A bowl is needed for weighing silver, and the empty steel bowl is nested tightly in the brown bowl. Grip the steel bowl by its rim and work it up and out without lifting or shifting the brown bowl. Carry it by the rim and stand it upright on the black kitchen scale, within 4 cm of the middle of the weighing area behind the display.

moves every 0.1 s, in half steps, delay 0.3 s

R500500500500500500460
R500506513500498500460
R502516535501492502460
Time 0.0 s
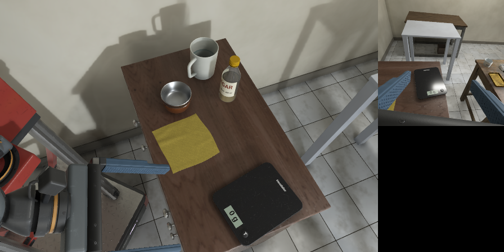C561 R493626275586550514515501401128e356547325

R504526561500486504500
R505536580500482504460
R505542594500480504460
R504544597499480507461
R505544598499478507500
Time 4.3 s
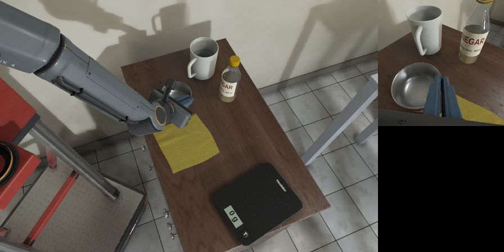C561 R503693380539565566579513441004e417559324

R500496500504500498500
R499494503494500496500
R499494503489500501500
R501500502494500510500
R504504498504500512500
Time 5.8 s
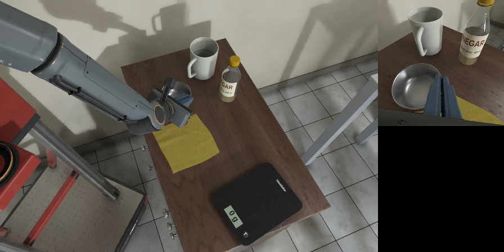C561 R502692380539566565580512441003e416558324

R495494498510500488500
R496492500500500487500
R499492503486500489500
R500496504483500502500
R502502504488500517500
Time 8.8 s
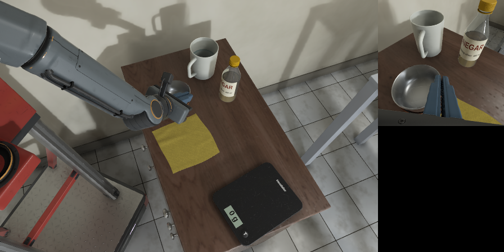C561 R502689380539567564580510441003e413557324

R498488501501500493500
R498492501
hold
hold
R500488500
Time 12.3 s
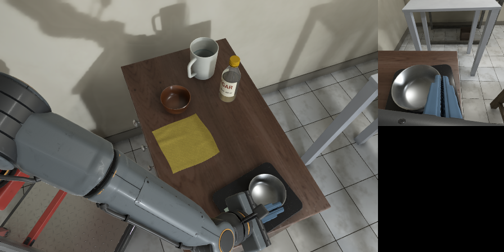C561 R562693290572560535531517406003e439577291

R500500500500500500540
R500500500500500500540
R500500500500500500540
R500500500500500500540
R500500500500500500522
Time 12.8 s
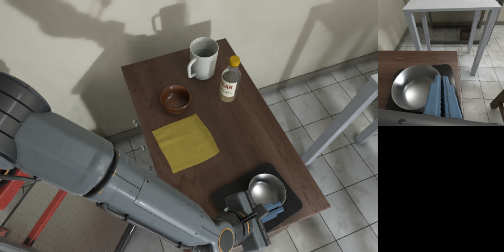C561 R562693290572561535531516406003e439577291

hold
hold
R497496499
R490480494
R480462488
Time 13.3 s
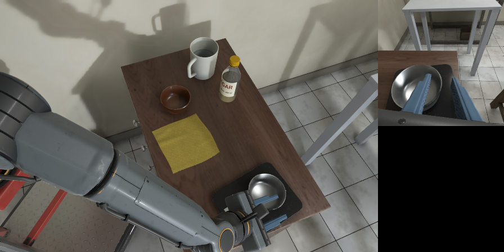C561 R562693290572561535531516406043e439577291

R470444480
R460430473
R452428471
R451434473
R457446477
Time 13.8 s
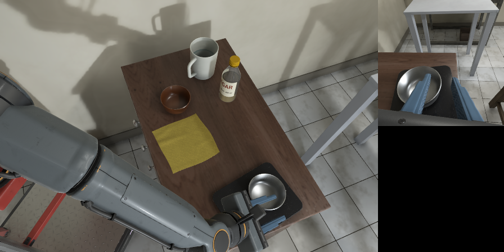C561 R558685287572560535531516406044e433572291

R468464485
R484482490
hold
hold
hold
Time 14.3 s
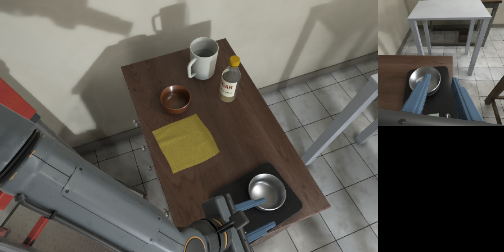C561 R546669281572560535531516406044e418562292

hold
hold
hold
hold
hold
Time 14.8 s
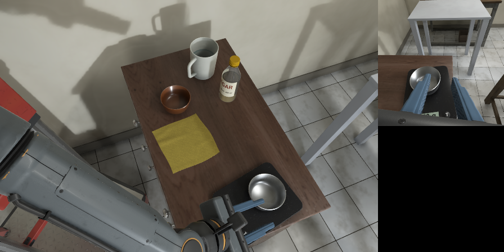C561 R545668280572561535531517406044e418562292

hold
hold
hold
hold
hold
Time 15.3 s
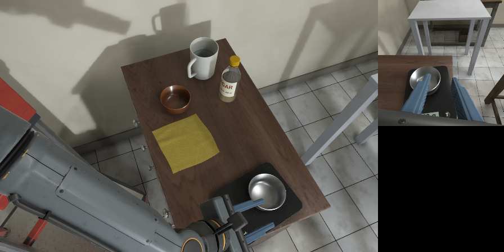C561 R545668280572561535531517406044e418562292

done
